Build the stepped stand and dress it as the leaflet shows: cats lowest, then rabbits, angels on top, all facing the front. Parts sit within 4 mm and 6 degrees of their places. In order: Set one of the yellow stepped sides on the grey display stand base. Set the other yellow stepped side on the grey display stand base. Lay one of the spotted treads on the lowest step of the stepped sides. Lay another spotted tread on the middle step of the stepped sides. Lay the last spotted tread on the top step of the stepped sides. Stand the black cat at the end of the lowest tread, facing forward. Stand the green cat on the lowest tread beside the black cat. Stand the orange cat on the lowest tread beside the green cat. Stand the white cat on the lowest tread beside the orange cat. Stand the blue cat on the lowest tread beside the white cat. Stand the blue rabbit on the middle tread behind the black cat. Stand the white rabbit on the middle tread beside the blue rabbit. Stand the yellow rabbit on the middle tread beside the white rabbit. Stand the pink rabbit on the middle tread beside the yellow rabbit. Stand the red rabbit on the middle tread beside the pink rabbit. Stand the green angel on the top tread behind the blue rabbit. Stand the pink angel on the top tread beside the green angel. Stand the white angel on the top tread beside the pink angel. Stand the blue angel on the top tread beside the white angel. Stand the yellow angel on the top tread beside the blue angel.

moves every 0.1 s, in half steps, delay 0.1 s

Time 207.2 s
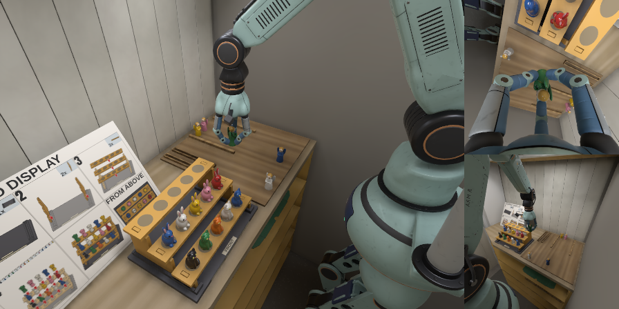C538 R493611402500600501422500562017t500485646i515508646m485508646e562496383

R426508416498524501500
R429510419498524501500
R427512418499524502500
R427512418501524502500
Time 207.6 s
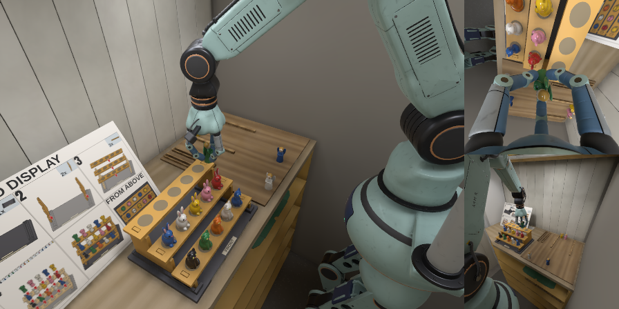C538 R479612387500600500433500574017t500485646i515508646m485508646e553501379

R427510418500524500500
R427510418498524501500
R427510418499524502500t500509496m513494494
R429510418499524502500
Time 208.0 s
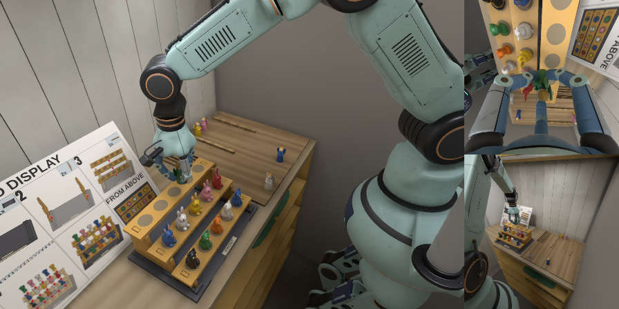C538 R461615366500600500449500586017t500485646i515508646m485508646e539513370

R429510419499524502500
R433514425498522501500
R450522443500516500500
R470530466501510502500
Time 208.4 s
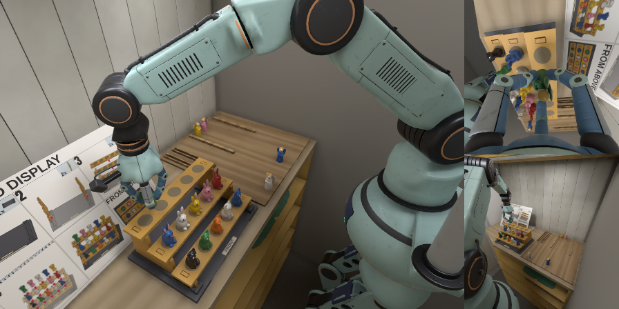C538 R448618352501600500462500593017t500485646i515508646m485509646e530523364

R488520487
hold
hold
hold
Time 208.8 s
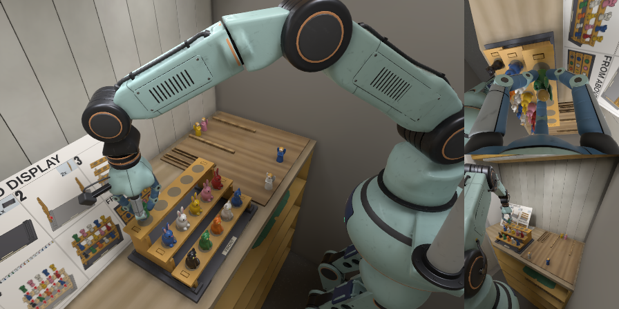C538 R446621349500600500465500594017t500485646i515508646m485509646e527528361

hold
R498502501498504501500
R498504499498508501500
R499506498498510501500
R501506498499510502500
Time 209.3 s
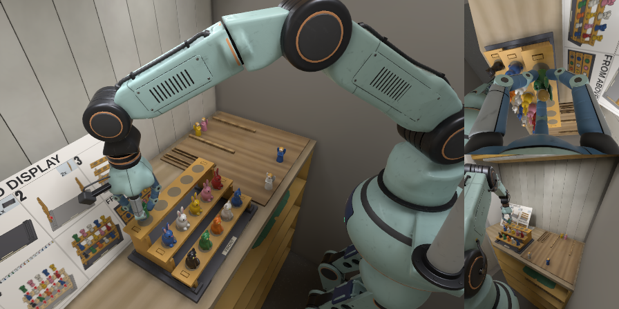C538 R445621349500600499468500595017t500485646i515508646m485509646e527528361

R500504500499510502500
R499504498498510501500
R499512498498508501500
R500516500500506500500t500507497i489494494m509496495
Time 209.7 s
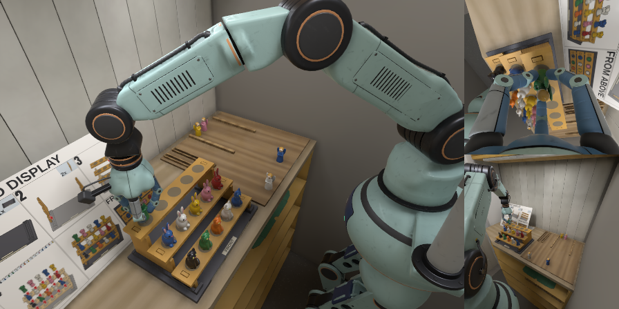C538 R445623349498600498475501597017t500485646i515508646m485509646e527528362

R500510500t500502499i496498498m503498499
Rt500499500i501501500m499501500
Rt500497500i503502500m497502500
Rt500495500i504502500m496503500
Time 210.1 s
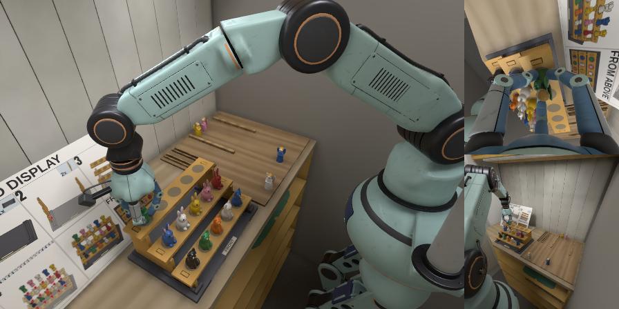C538 R445625348498600498478501597019t500484646i516509647m484509646e526529361

Rt500490500i507504500m493504500
Rt500492500i505503500m496502500
Rt500495500
hold
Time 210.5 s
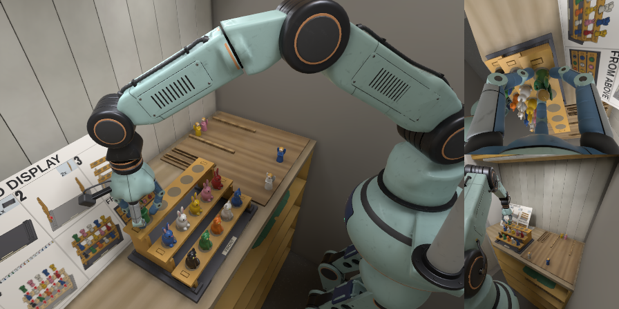C538 R445625348498600498478501597033t500476646i521512647m479512646e526529361

hold
R501478502
R503450503
R505420511
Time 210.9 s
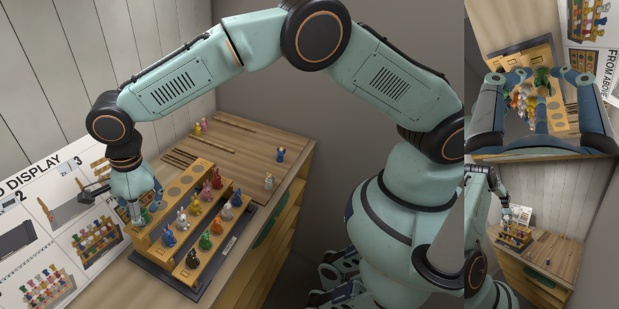C538 R445620349498600498478501597035t500474646i522513646m478512646e528527362

R507410525
R510422553502500501500
R515448579503498503500
R517482597503498503500
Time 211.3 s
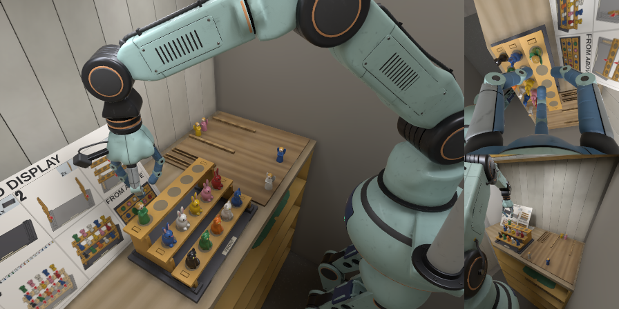C538 R447604357497600499477500597035t500474646i522513646m478512646e532520365

R519508603503500503500i499500500
R517522605505500503500t500503499i495497498m504498498
R517524603505500505500t500499500i499500500m499500500
R519526605503498505500t500503499i496497498m504498499
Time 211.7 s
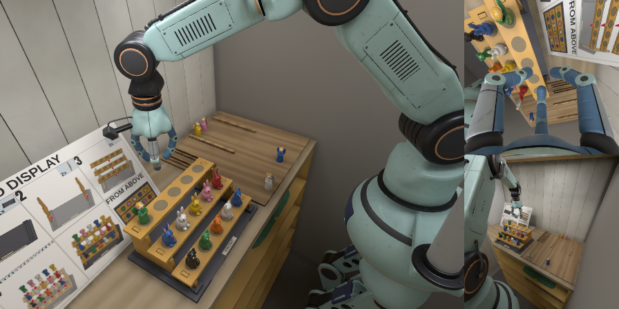C538 R451606379494600502477497597031t500476646i520512646m480512645e537515374

R520526606503498503500t500499501i502501501m498501501
R520526606505500503500
R519526603505500505500
R519526603505500505500m499501501
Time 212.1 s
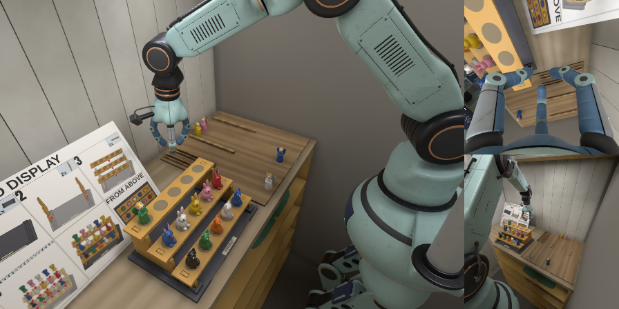C538 R455612402491600504476494597033t500475647i521512646m479512646e539514383

R517524605505498505500
R517526603
R519526603505500503500
R519526603505500505500
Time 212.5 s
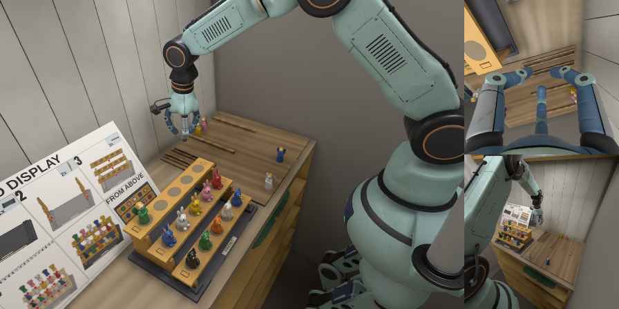C538 R459617425488599506475491596034t500475647i521512646m478513647e540515393

R517524605505498505500
R517526605505498505500
R517526605503500505500
R519526603503500505500
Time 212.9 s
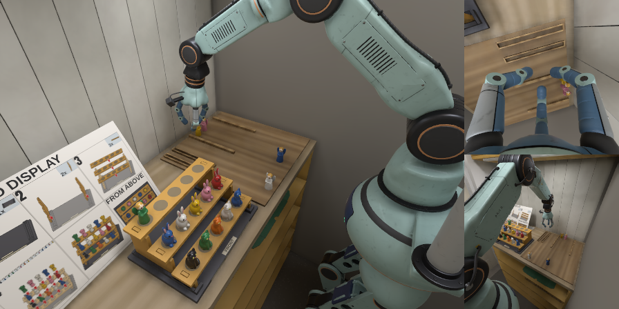C538 R463623448484598509475487596034t500475647i521512646m478513647e541520403

R519524605505500505500
R517524603505500505500
R517526603505498503500
R519526605505498503500
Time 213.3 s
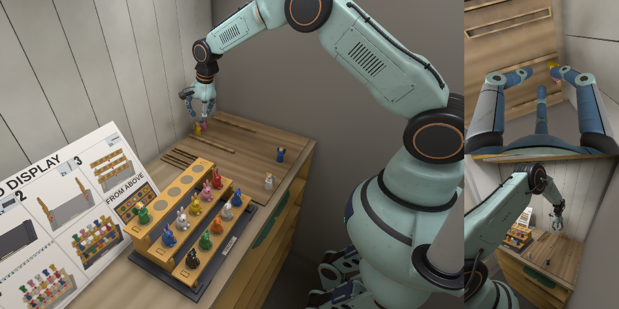C538 R468628471481598512475484595034t500475647i521512646m478513647e542527415

R518528599505500505500
R509532572
R501534541
R498522517
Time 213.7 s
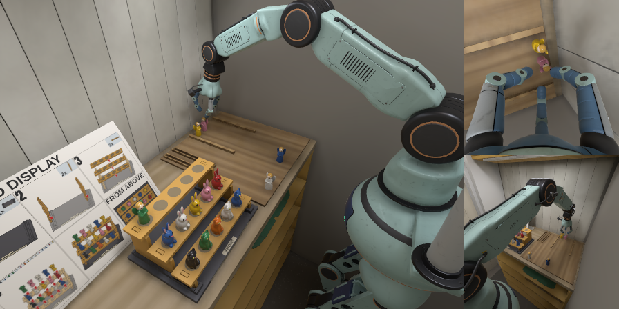C538 R471635489479597514475481595034t500475647i521512646m478513647e543538425

hold
R500500500501500502500
hold
hold
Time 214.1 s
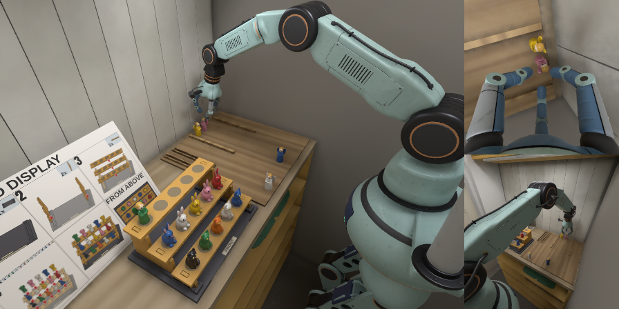C538 R470637490479597514475481595034t500475647i521512646m478513647e542541427

R493518504
R487540507
R484560510500502500500
R484562510
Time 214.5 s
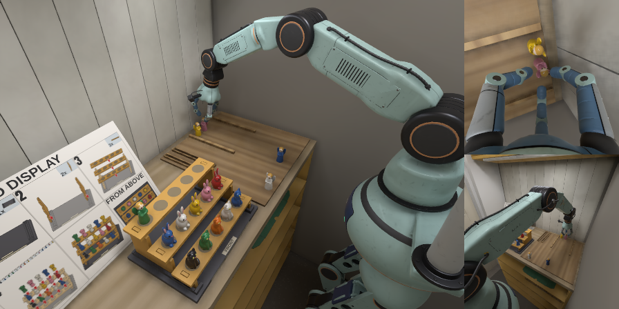C538 R469642491479597514475481595034t500475647i521512646m478513647e541545428

R487554507
R491536506
R497520503
hold
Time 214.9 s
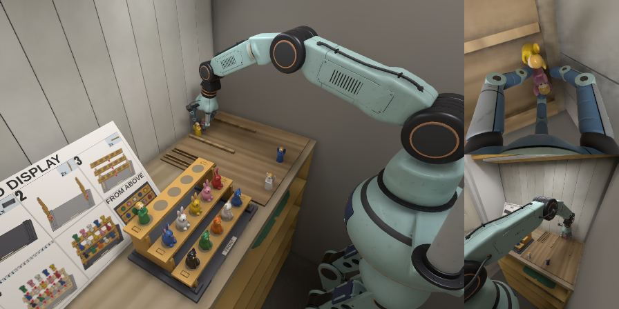C538 R466653493479597514476481595034t500475647i521512646m478513647e538557430

hold
Rt500505500i496498500m505497500
hold
Rt500505500i496498500
Rt500505500i496498500m505497500
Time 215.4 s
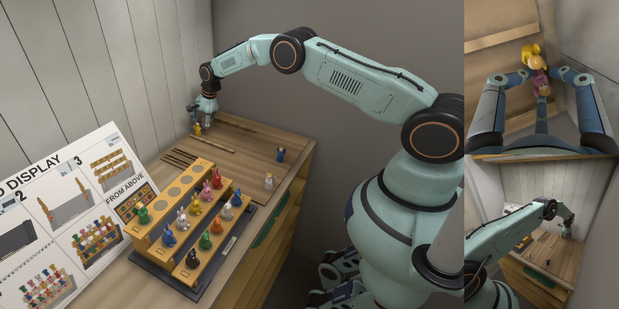C538 R466653493479597515476480595026t500479647i519511647m482511647e538557430

Rt500505500i496498500m505497500
Rt500501500i496497500m501499500
Rt500502499i499499500m502498499
Rt500506497i495497497m507495496
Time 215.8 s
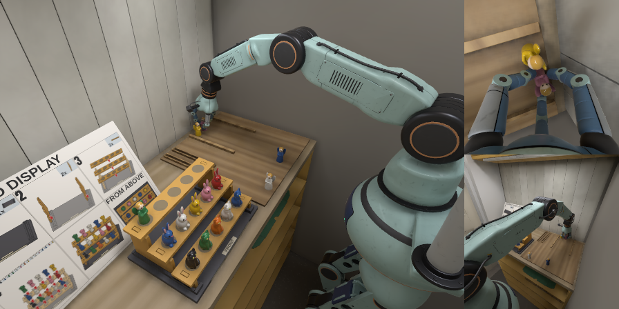C538 R466653493479597515476480595022t500481647i516509647m484510648e538556430

Rt500510496i490495495m512492494
hold
Ri492495496
hold
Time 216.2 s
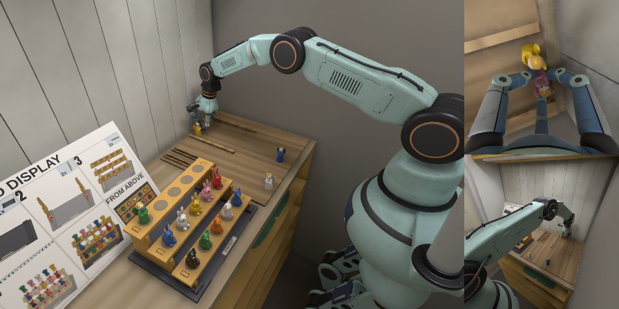C538 R466653493479597515476480595019t500482647i514509646m485509647e538557430

hold
R500474500
R499446498
R499418496502498499500
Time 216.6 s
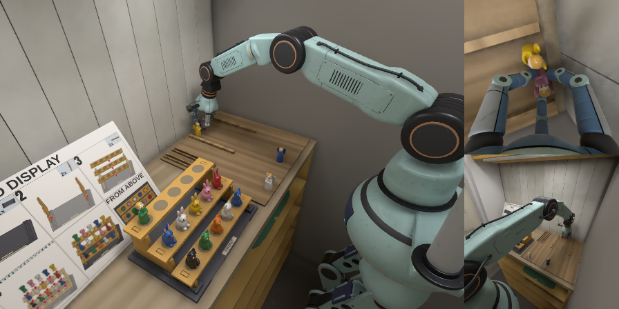C538 R466649493479597515476480595019t500482647i514508646m485509647e539553429

R499400490499496498500
R498394476499492498500
R496402455499484496500
R492416432498476494500
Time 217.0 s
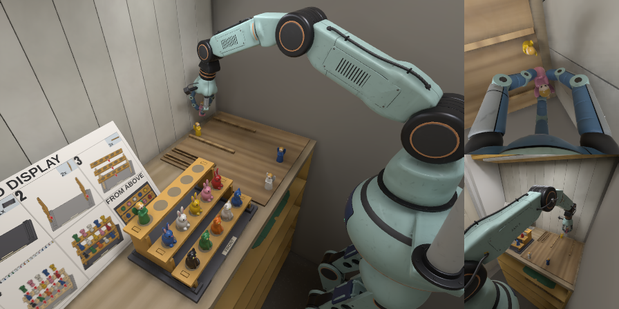C538 R466628489479597514471480594019t500482647i514508646m485509647e542538424

R492436415498470494500t500510496i491495496m511491494
R491456405498466494500t500511495i490494495m513490493
R490470399498464494500t500512495i488493494m514490492
R489478397498462494500
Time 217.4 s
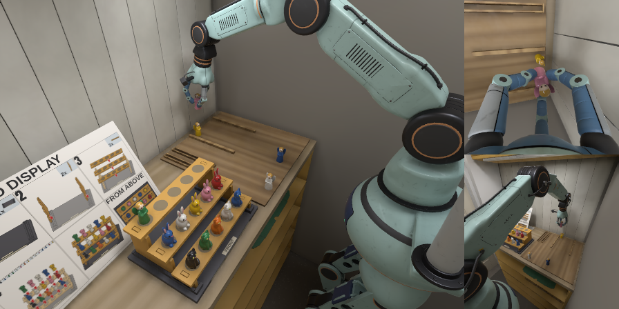C538 R464616473480597510453482586018t500482647i514508646m485509647e543528416

R489480397498462494500
R489480395497462497500i489493494
R489480395497462497500
R489480397497462497500t500511495i490494495m512490493
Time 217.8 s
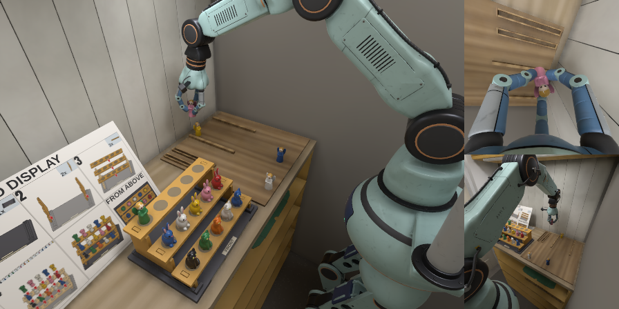C538 R461611448481598503427484567018t500482647i514508646m485509647e544517404

R489480397497462497500i489493494m513489492
R490480399498464499500i490494495m512490493
R489480397496464499500t500508496i493495496m510492494
R490480399496462499500t500509496m510491494
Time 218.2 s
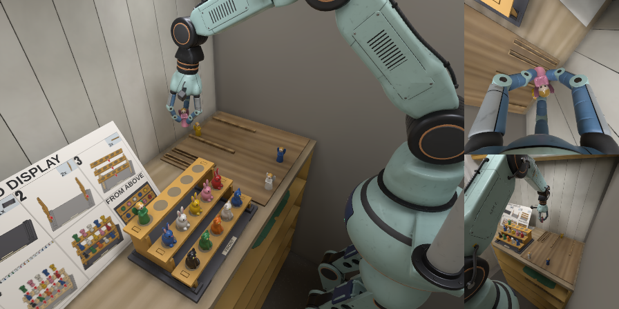C538 R459607428483598497413486547018t500482647i514508646m485509647e544513397

R490480399496462499500
R489478397496462501500i493496497m509492495
R489480397496464501500
R490480399497464503500i493495496m510491494
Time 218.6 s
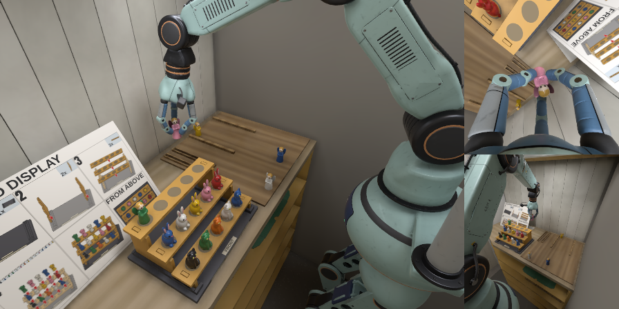C538 R456602402485598489402487518019t500482647i514508646m485509647e545509387

R489480397497462503500
R489482397497462503500
R488488400495464503500
R489510402495464505500i494496497m510492495
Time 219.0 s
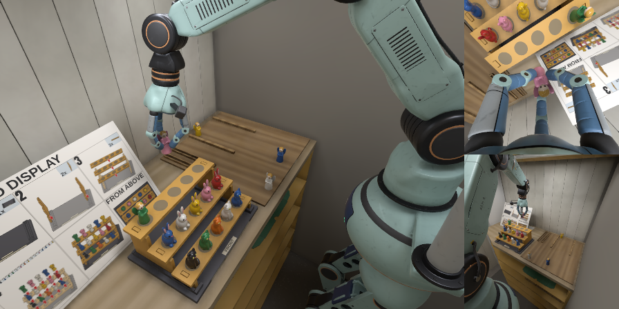C538 R454599382486598484401485493018t500482647i514508646m485509647e545508381

R490534407495466505500
R492566430497474503500
R495586456497484503500t500510495i492495496m511491493
R499582480499492502500t500509496i494496497m510491494
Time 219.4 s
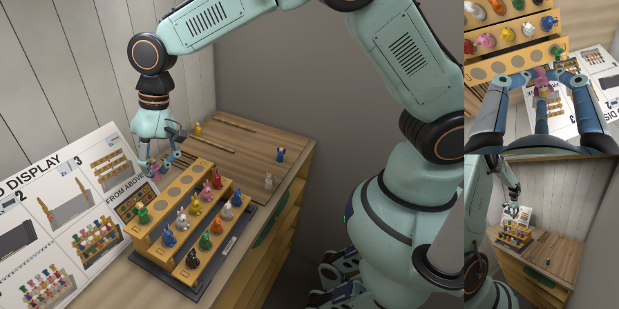C538 R452608362488597478407482469019t500482647i514508646m485509647e539513374

R500560494t500510495i493495496m511491493
R500532500t500512495i491494496m512490493
hold
hold
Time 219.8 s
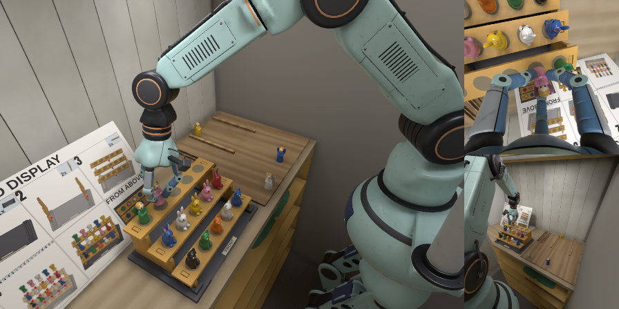C538 R452619360487597478408481467018t500482647i514508646m485509647e536516374

Rt499511495
hold
R502502499504500499500
R501506498508500498500
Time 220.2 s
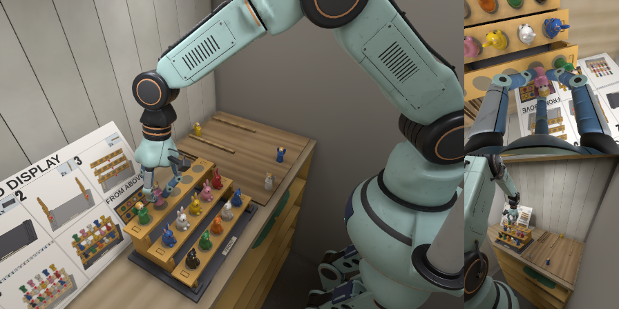C538 R452619360487597478407481467018t500482647i514508646m485509647e536516374

R501508498510500497500
R502508499510500499500
R502512499508500500500
R501516498t500509496i494495497m509492495
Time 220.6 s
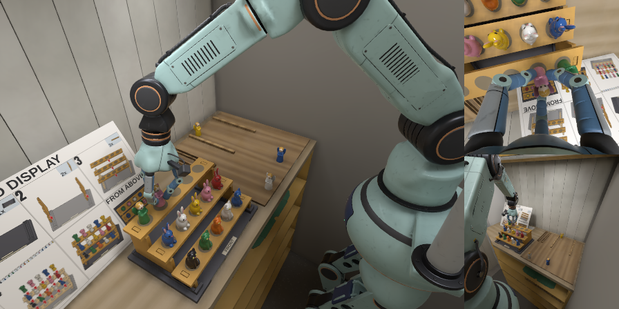C538 R452621360489598485407484466018t500482647i514508646m485509647e535516371

Rt500503499i498498499m503497499
Rt500499500i501501500m499501500
Rt500497500i503502500m497502500
Rt500495500i504503500m496502500
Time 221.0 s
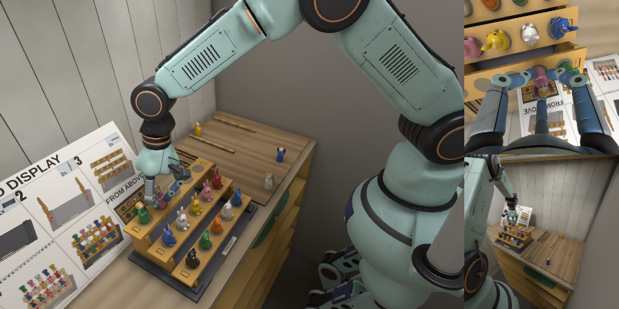C538 R452622360489598486407484466021t500481647i515509646m484510647e535517371

R500502500t500493499i506504500m493503499
Rt500496500m495502500
hold
Rm499501500
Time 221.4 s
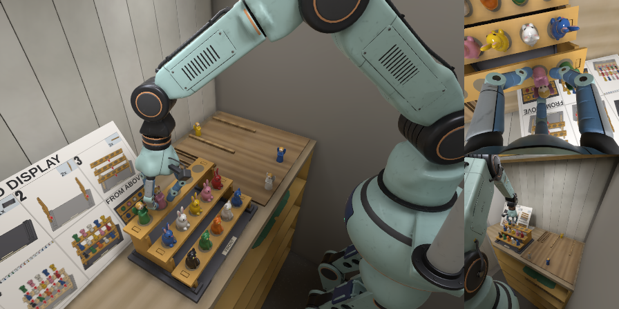C538 R452623360489598486407484466033t500475647i520512646m478512647e535517371

Ri501500500
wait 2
R503476503
R506450507
R509424512
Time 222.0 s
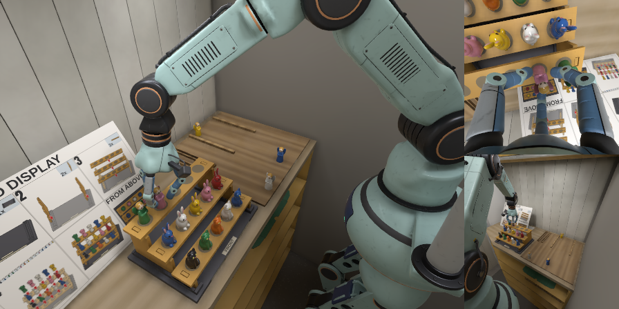C538 R453618361489598486407484466035t500475647i522513646m478513647e537514372

R515410517501502498500
R534420528501510496500
R558448539500520494500
R575488548500530494500
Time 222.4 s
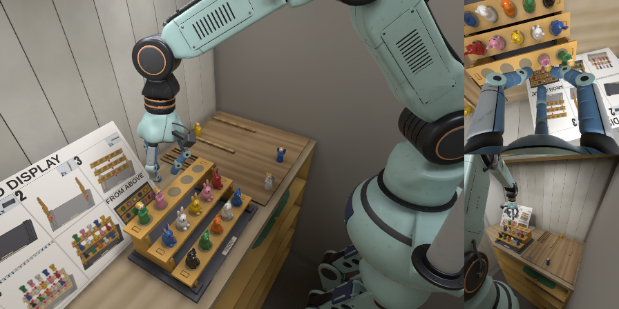C538 R460602367490599487405487473035t500475647i522513646m478513647e547505374

R582524551502536491500
R584540550502538491500
R586542552502538491500
R586540552502538491500
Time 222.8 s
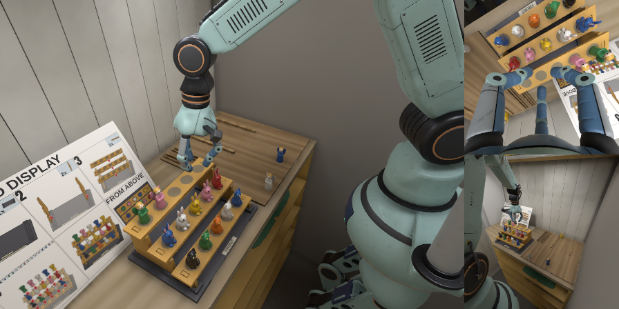C538 R476607376492599490400491497035t500475647i522513646m478513647e555500376

R586542552504538491500
R586542550504538493500
R584540550504538493500
R586540550504538493500
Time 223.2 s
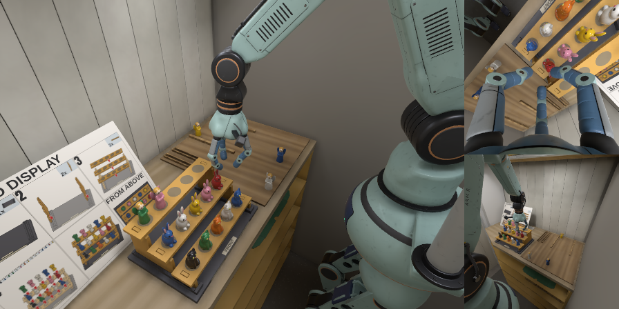C538 R498617389495600494404497529035t500475647i522513646m478513647e564495380

R586540552504538493500
R586540552505538495500
R584542550505538495500
R579546547505536495500
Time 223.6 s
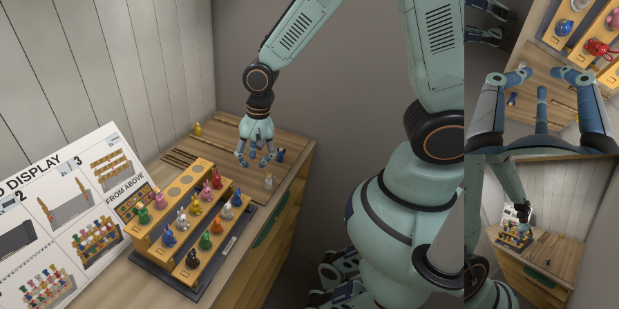C538 R514625399497600498415499552035t500475647i522513646m478513647e567494383

R571552543505532495500
R544552526503518497500
R517548510
R502530501
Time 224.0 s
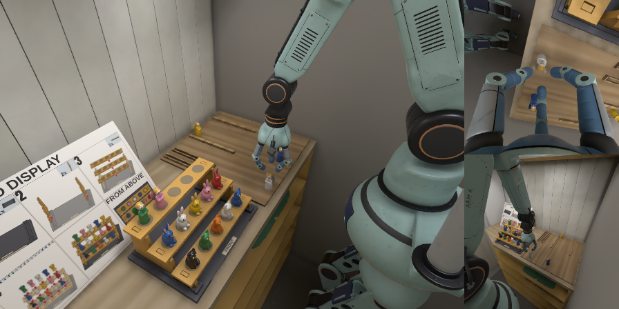C538 R527636406500600500426500567035t500475647i522513646m478513647e565496389

hold
R498500499500500500500
hold
R500500500
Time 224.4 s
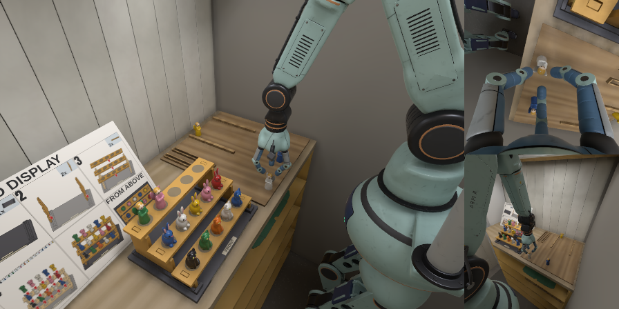C538 R527639406500600500426500567035t500475647i522513646m478513647e562498390

R500502500
R500520500500502500500
R498540501
R498556501500502500500
R498562501
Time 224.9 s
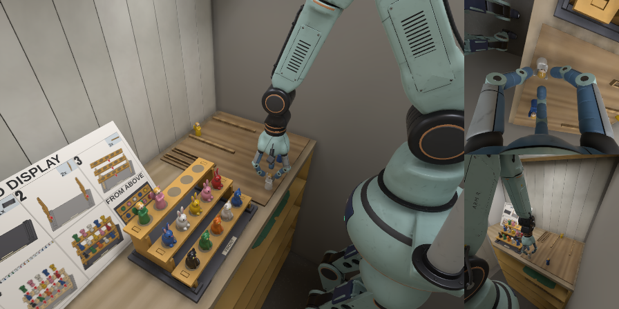C538 R527643406500600500426500568035t500475647i522513646m478513647e559500392

R500550500
R500534500
R500518500
hold
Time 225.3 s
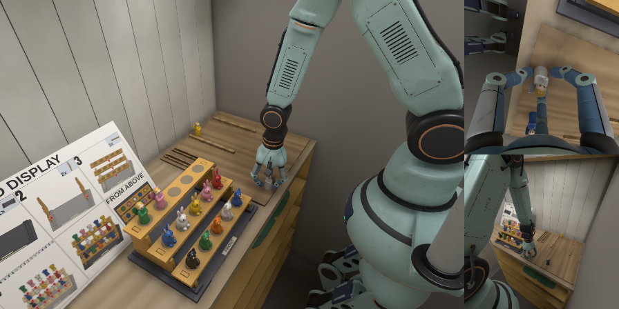C538 R526654406500600500427500568035t500475647i522513646m478513647e550508396

hold
Rt500506500i496498500m504497500
hold
Rt500506500m504498500
Rt500506500i496498500m505498500
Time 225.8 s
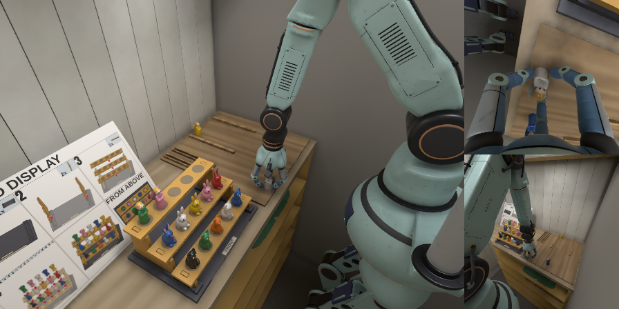C538 R526655406500600500427500568027t500480647i519511646m481511647e550508396

Rt500506500i496498500m505498500
Rt500506500i496498500m504497500
Rt500502500i496497500m500499500
Rt500504497i496497497m505497497
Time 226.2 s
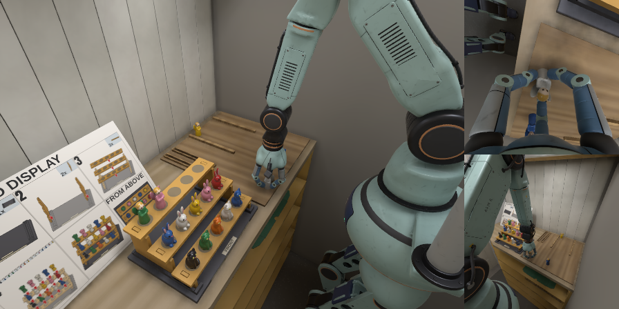C538 R526655406500600500427500568019t500485648i516510647m484510647e550508396

Rt500508495i491494495m511494494
Rt500510495i489493494m513492493
Rt500508496i491495495m510494495
hold
